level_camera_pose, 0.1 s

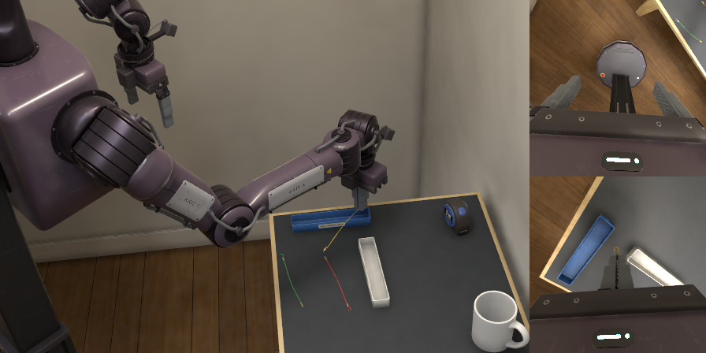R 90 1235 1291, 0 100 0, 74 0 -68, 2. L -328 961 1324, 0 100 0, 68 0 -74, 110. Camera 2134, -6 66 75, 100 10 0
R522809573500600500574500432002 L418740581500600500568500426110

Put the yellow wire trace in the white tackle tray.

R523809569499600500589500455000
